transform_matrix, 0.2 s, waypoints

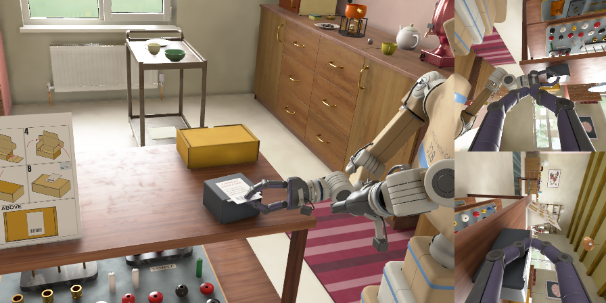R 576 -5 877, 98 16 -11, 10 2 99, 0, tips 0 -5 145, 0 7 145. L 398 195 991, 16 -75 -64, 98 20 0, 0, tips 0 6 145, 0 -8 146. Base. Camera 664 987 1497, -2 -90 -44, -100 -1 6
right matrix: -0.166 0.103 0.981 0.576 0.986 0.024 0.164 -0.005 -0.007 0.994 -0.105 0.877; gripper: 0.000; thumb: 0.000 -0.005 0.145; index: 0.000 0.007 0.145
left matrix: -0.131 0.979 0.157 0.398 0.628 0.204 -0.751 0.195 -0.767 0.000 -0.642 0.991; gripper: 0.000; thumb: 0.000 0.006 0.145; index: 0.000 -0.008 0.146
base: 0.000 0.000 0.000

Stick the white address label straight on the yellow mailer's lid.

right matrix: -0.164 0.101 0.981 0.576 0.986 0.024 0.162 -0.006 -0.008 0.995 -0.104 0.891; thumb: 0.000 0.013 0.134; index: 0.000 -0.020 0.129
left matrix: -0.131 0.979 0.157 0.397 0.628 0.204 -0.751 0.195 -0.767 0.000 -0.641 0.992; thumb: 0.000 0.003 0.144; index: 0.000 -0.004 0.145
